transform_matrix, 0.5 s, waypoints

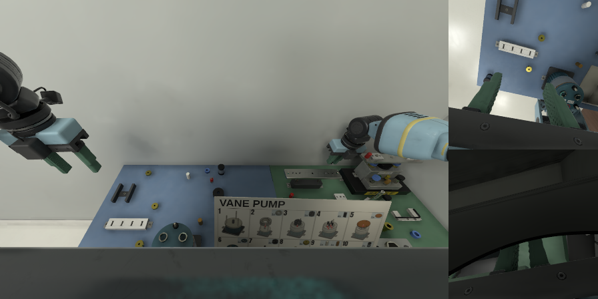R 542 -470 88, 12 0 -99, -1 -100 0, 14. L 325 338 326, 0 -1 -100, 3 -100 1, 60. Base. Head 0 46. Camera 93 0 623, 70 0 -72, 0 -100 0
right matrix: 0.993 -0.011 0.118 0.542 -0.011 -1.000 -0.001 -0.470 0.118 0.000 -0.993 0.088; gripper: 0.014
left matrix: 1.000 0.029 0.000 0.325 0.029 -0.999 -0.014 0.338 0.000 0.014 -1.000 0.326; gripper: 0.060
base: 0.000 0.000 0.000
head: 0.000 0.800

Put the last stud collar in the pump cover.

right matrix: 0.993 -0.011 0.114 0.529 -0.011 -1.000 -0.001 -0.461 0.114 0.000 -0.993 0.136; gripper: 0.000
